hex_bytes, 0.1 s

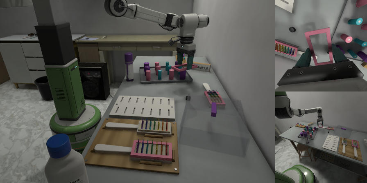R 245 337 976, 0 100 0, -46 0 89, 67. Base. Camera 1314, -1 45 89, 100 3 0

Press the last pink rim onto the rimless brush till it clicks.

8E97537EC7F37F485458E800800800
